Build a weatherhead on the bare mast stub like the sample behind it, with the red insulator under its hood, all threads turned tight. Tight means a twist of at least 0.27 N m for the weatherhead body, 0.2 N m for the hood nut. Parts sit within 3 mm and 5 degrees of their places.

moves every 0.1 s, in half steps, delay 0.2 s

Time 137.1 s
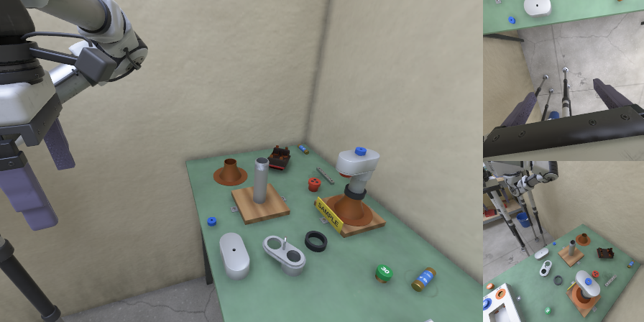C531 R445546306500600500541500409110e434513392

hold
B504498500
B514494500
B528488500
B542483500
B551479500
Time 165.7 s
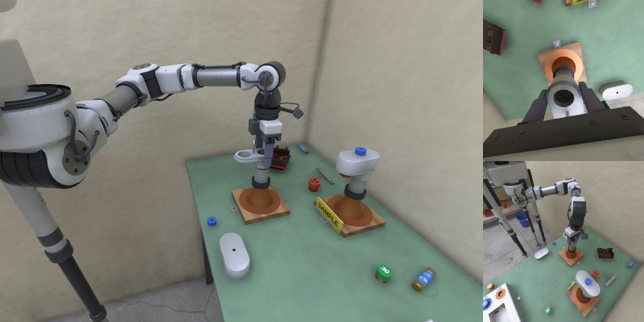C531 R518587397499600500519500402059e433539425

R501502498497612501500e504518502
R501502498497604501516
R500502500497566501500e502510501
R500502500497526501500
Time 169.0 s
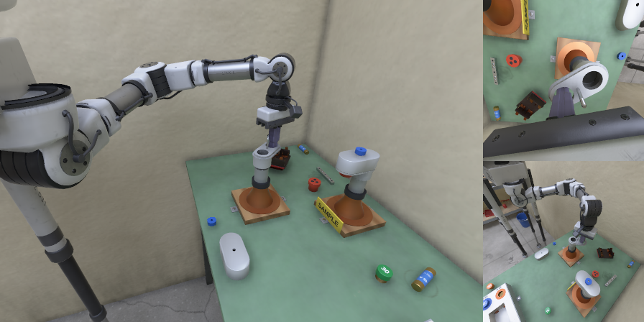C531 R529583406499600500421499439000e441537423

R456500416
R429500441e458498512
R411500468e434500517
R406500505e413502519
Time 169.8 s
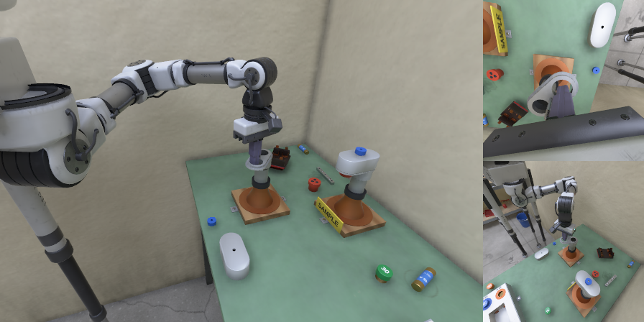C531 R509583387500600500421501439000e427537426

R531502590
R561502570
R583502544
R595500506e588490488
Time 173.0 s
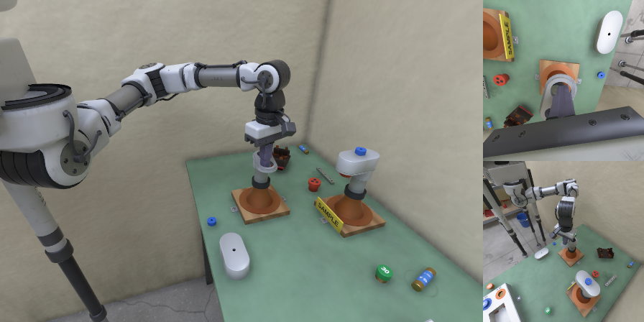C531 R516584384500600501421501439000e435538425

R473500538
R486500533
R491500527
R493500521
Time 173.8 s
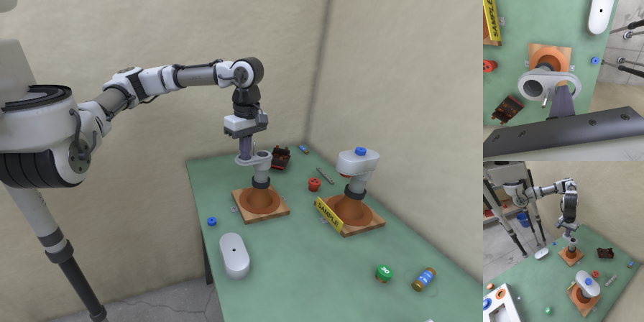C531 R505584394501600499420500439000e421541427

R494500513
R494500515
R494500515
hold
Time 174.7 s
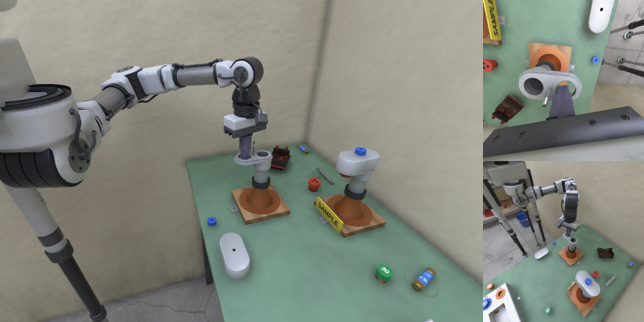C531 R505584395501600499420500439000e420541427

R508414497e507422483
R512402503500498500526e513438484
R523398508500496500500e527448483
R534402512500496500527e537450481
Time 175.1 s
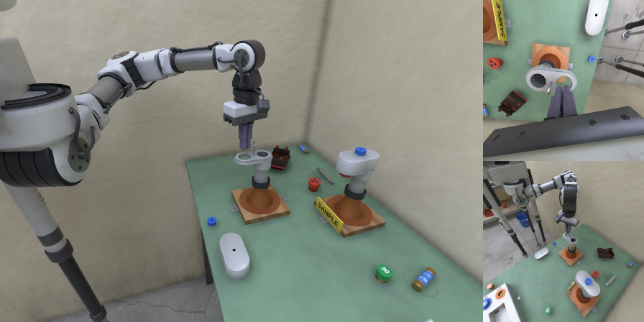C531 R505573393500600501421500439002e421529425

R552418520499496502500e550458480
R571438528500496500512e566468478
R585478534500496500500e573488481
R591514537500494500512e576506485
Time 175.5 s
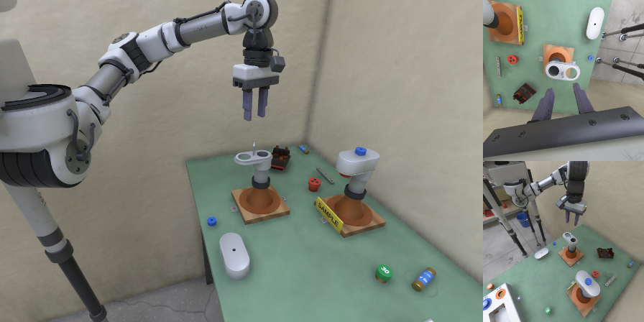C531 R513552396500600500422500437037e429519421

R589544536500494500500e573520488
R583562534503492499500e566530489
R577574533503492499500e559538490
R572578529501492498500e557540490
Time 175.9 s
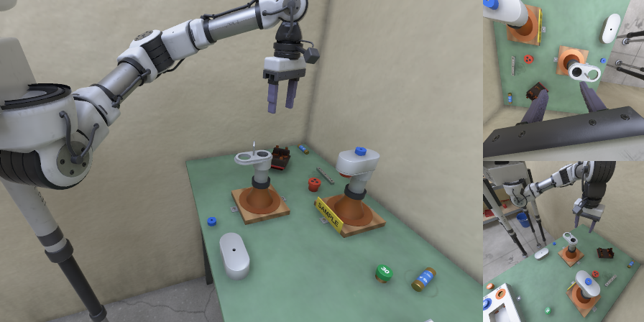C531 R529551402499600500425499434062e445519417

R567584527501494498500e555542489
R564588528501494498503e551546487
R561592526501494498500e552548485
R558594523501494498500e551548483
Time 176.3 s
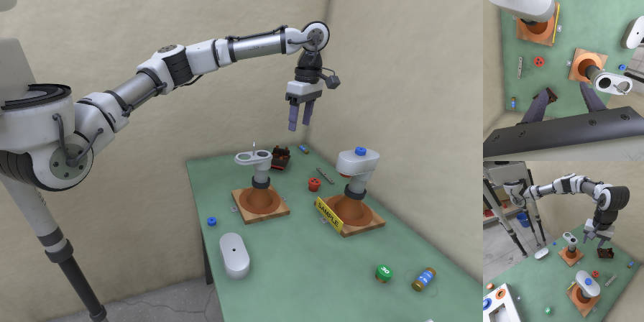C531 R546568409499600500429499430062e458527415

R554596521503496499500e545550480
R550598521503496499500e549550477
R544602519500496500500e543554475
R539602515e540556474
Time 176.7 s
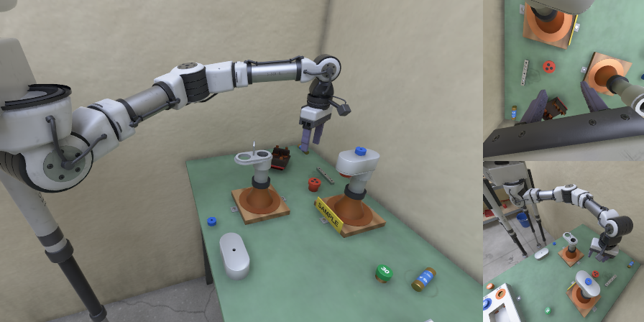C531 R558584414500600500431500427065e469537411

R529594513501498498500e533550479
R520578509e522542485
R511546505e510524491
R504518500
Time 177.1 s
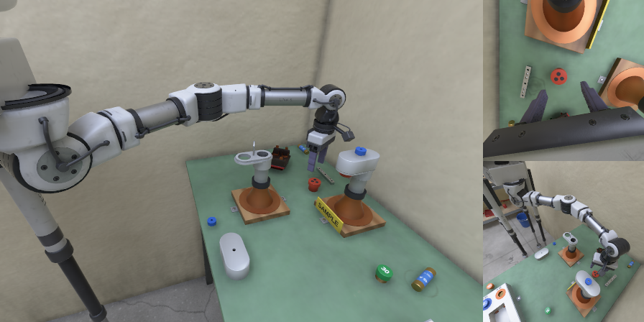C531 R567604417500600500433499426065e477547405

hold
hold
hold
Re503484499
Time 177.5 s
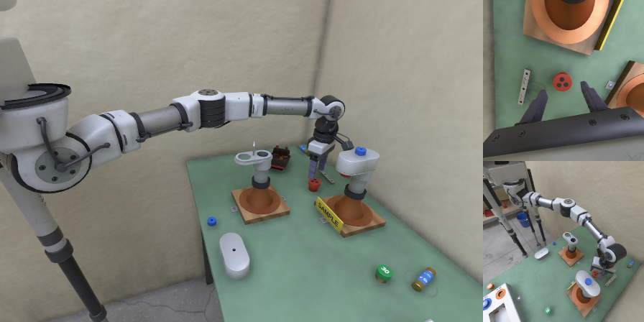C531 R569612418500600500433500425065e479551404

Re506464496
Re508454492
Re508458491
Re509462489
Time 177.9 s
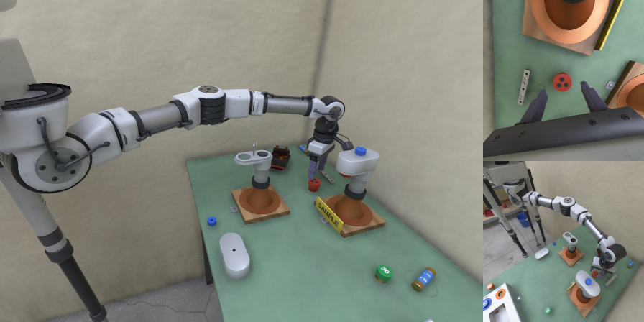C531 R569613418500600500433500425065e479547404

Re508462486
Re512460481
Re513464480
Re513470480
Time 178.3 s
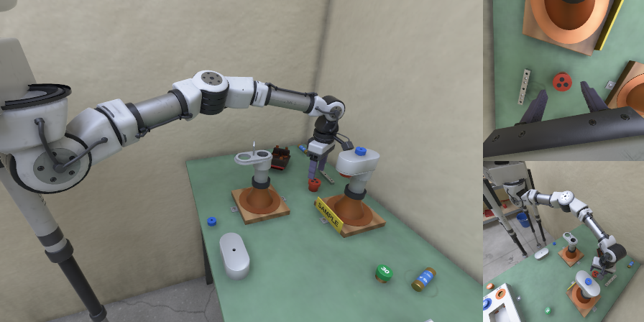C531 R569613418500600500433500425065e481538401

R500500500e514472478
Re516472474
hold
R500498500
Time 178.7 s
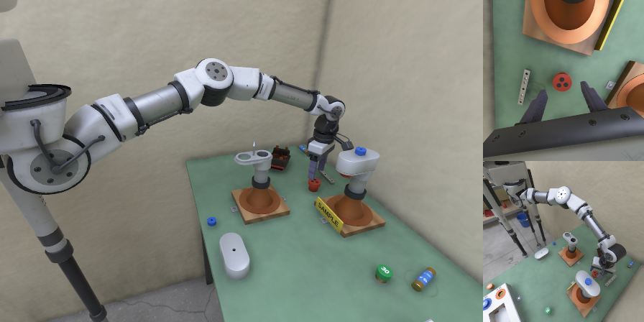C531 R569613418500600500433500425065e483531396

R500500500
hold
hold
R502522501
R506544502
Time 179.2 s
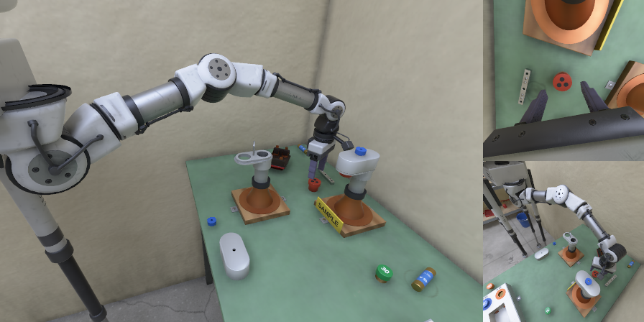C531 R569612418500600500433500425065e484529394

R504552502e505544509
R502542501e502540512
R499522502
R500506500
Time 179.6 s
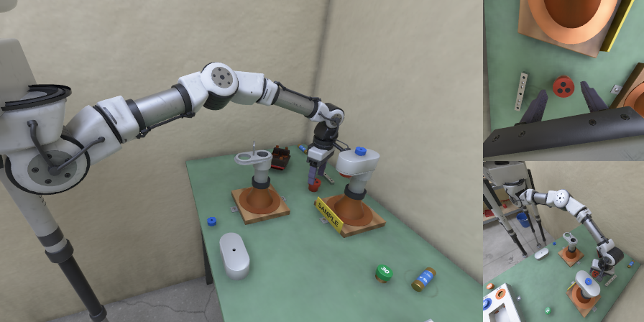C531 R569620418500600500433500425065e486535395

hold
hold
R499500502499500502460
R500500500499500502460
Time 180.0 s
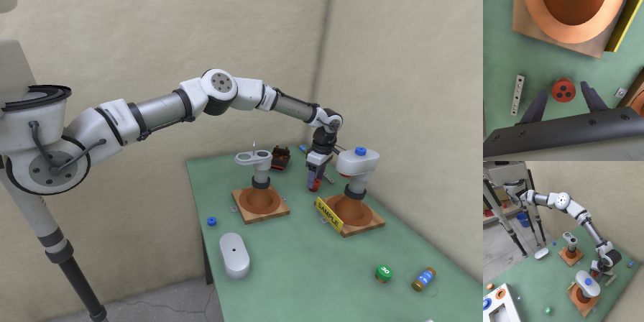C531 R569623419500600500433500425065e485538396

R501500498500500500460
hold
R499500502500500500460
R499500502500500500460
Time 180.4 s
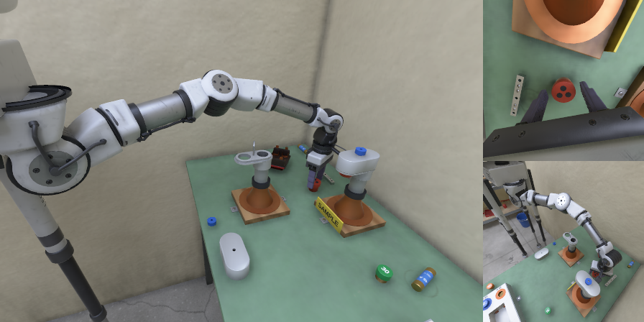C531 R569623419500600500433500425062e486538396

R500500500500500500490
R500500500500500500490
R500496500500500500490
R493472497500498500500e486482513
R483442493500494500500e469464526
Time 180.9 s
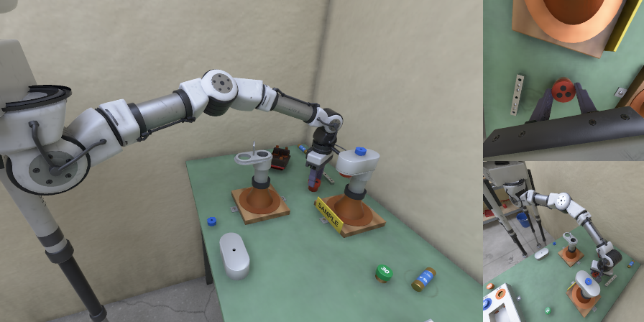C531 R569623419500600500433500425042e485538396

R466420488500488500500e448448539
R451410481500484500500e432446547
R444408478500478500500e427444543
R440410477499474502500e428452536
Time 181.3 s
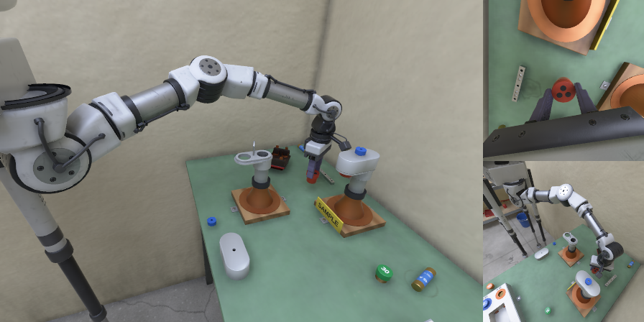C531 R564610417500600500438500421042e479531401

R439416476499468502500e430466535
R440422477499464502500e433480534
R444430478499464502500e439492530
R446438479499464502500e445498526
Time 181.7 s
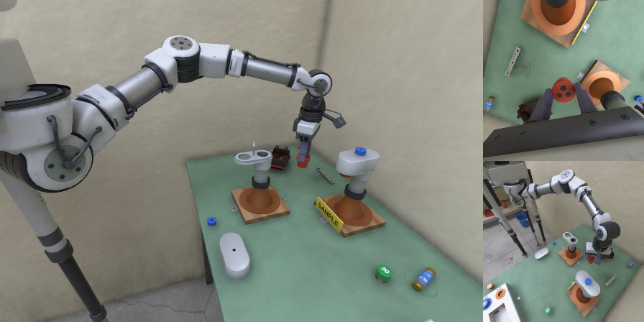C531 R552591412500600501456501410042e463521409

R448442480499464502500e449500522
R448442480499464502500e452502521
R446444479499464502500e454510521
R444444478499462502500e452496514
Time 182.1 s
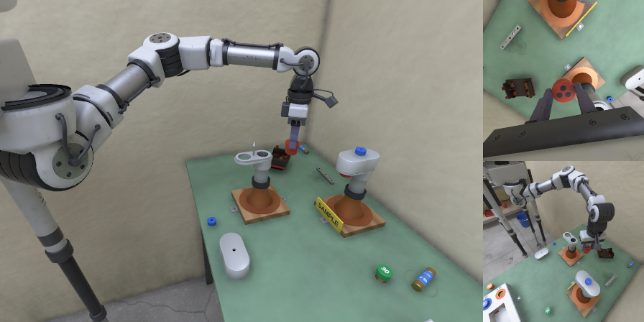C531 R540578407500600501481501402042e451519415

R439440476500464500500e446472505
R429438472500464500500e441474505
R422438469497468501500e440488509
R417444466497472501500
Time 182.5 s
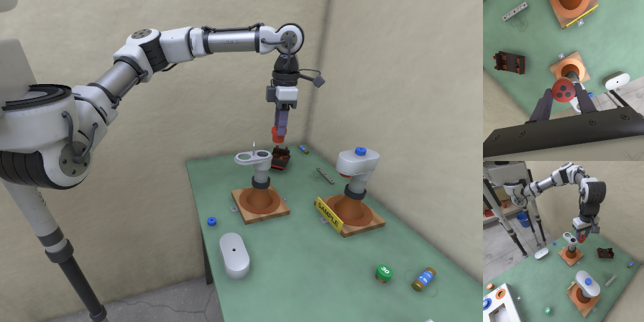C531 R528565402500600501508501400042e440517418

R415464466499478502500
R417488466499482502500e428484500
R439526476497488501500e446502503
R466556488497492501500e468518508
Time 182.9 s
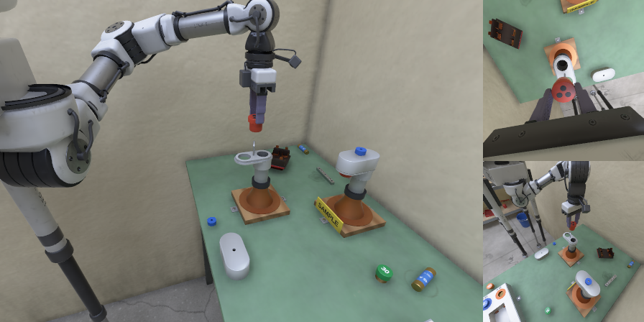C531 R510555395500600501527501404042e425513419

R487568494e489526510
R497560497
R501536498
hold
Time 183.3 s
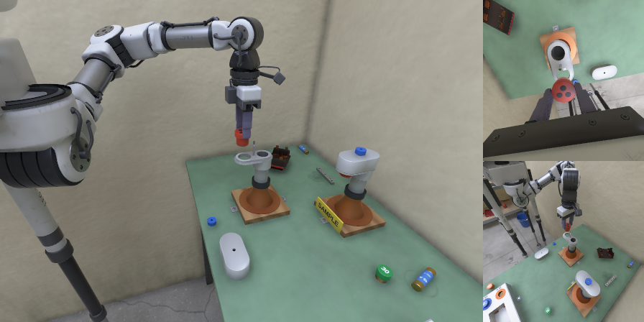C531 R503565393500600500532500405042e417516420

hold
hold
R505512504
R511526505
R509530504
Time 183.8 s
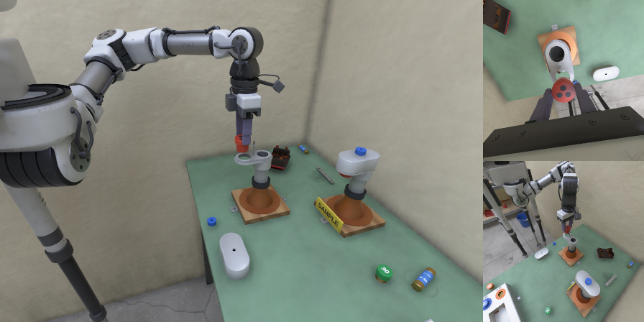C531 R503569393500600500532500405042e417518421

R504526502503500499500
R500524500
R500522500
R500522500e499504502
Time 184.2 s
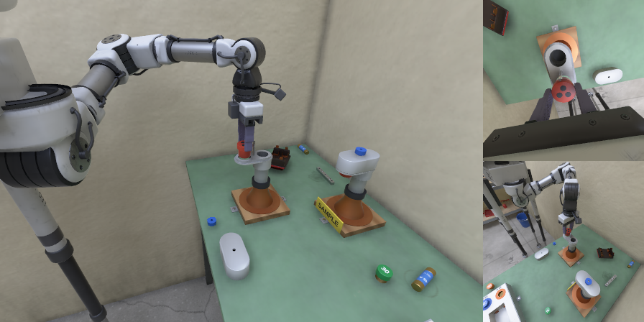C531 R505575393500600500532500405042e419521422

R500522500e500502500
R500518500
R500514500
R500508500
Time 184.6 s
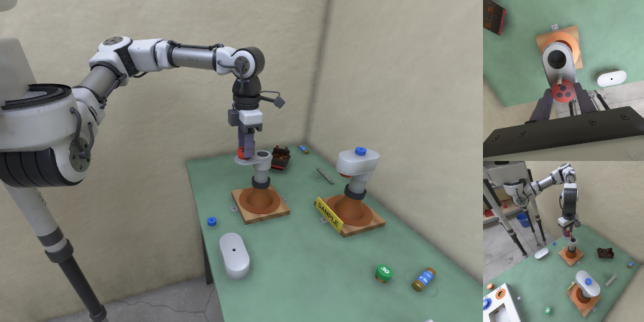C531 R505579393500600500532500405042e419522423

hold
hold
R500500500500500500520
R500498500
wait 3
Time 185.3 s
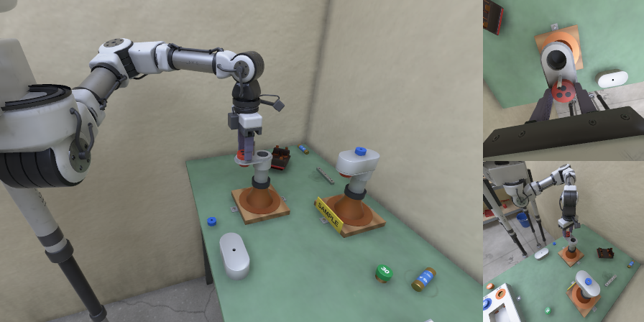C531 R505581393500600500532500405042e419523423

hold
hold
hold
R498474495500502500500
R497452481500508500506
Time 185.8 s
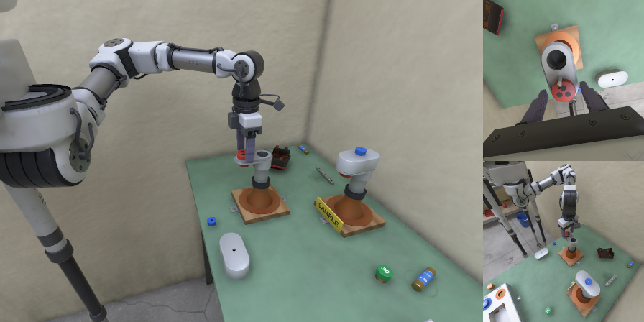C531 R505581393500600500532500405062e419523423

R493452449502520501500e513472490
R490472417500534500512e525480491
R489500404499550502500e535500500
R489526408499564502504e544520504
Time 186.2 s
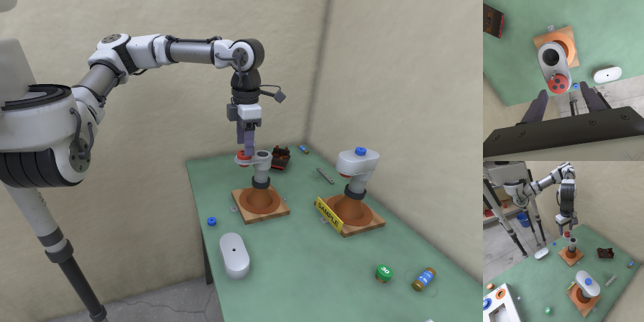C531 R504574388500600501525501403065e420520422

R491542420500572500500e545532506
R492548431500576500500e545538506
R493552440499576502500e545540506
R493554445499574502500e546544505
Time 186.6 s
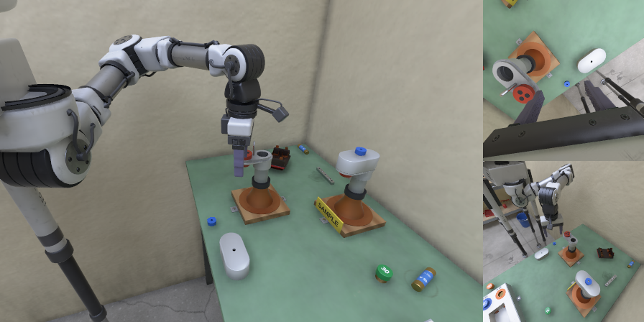C531 R502577369500600501481501402078e428522422

R493560445498574499500e546544500
R493568445498574499500e546544498
R493578445499568502500e552546496
R494588447499560502500e553550492
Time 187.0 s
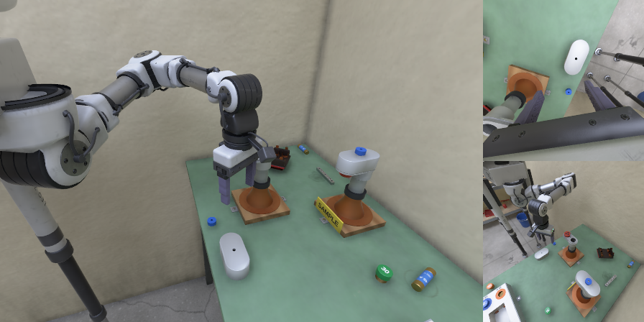C531 R500589357500600501432501427078e438531423

R496586459500544500500e546546489
R497572472500528500500e531538494
R497542486500514500500e517524496
Re505508498
